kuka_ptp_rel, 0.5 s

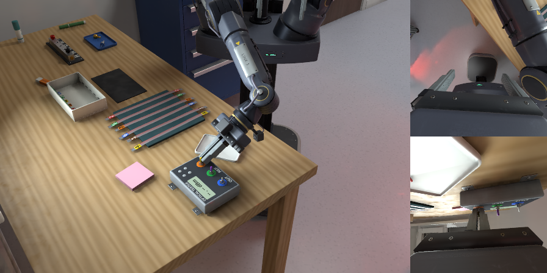R joints -22 93 -1 29 -79 69 -75, 740 -71 854, 53 -63 -57, 77 64 0, 4. L joints -35 14 -2 101 -17 77 38, 368 85 1111, 0 0 -100, 0 -100 0, 110. Torso joints 532. Camera 1536 107 1597, -75 -17 -63, -20 98 -3

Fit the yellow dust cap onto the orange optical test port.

R: PTP_REL {A1 -0.05, A2 0.07, A3 0.03, A4 -0.13, A5 0.03, A6 0.07, A7 -0.06}
R: GRIP(20.0)
